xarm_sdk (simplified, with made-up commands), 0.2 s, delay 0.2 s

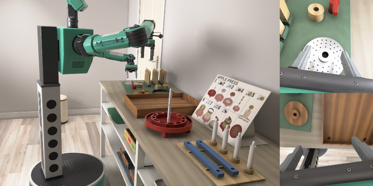R 463 -328 321, 0 0 -100, 0 -100 0, 110. L 641 211 74, -25 -69 -68, -94 34 0, 66. Base. Camera -433 -1819 530, 48 84 -26, 87 -49 5
right.set_servo_cartesian([462.7, -328.1, 321.2, -180.0, 0.1, 0.0])
right.set_gripper_position(850)
left.set_servo_cartesian([640.6, 210.8, 74.4, -180.0, -47.2, -109.9])
left.set_gripper_position(512)
base.move(0.0, 0.0, 0.0)

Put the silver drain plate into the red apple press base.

right.set_servo_cartesian([462.9, -328.0, 321.2, -180.0, 0.0, 0.0])
left.set_servo_cartesian([635.5, 200.1, 33.7, -179.4, -47.1, -110.3])
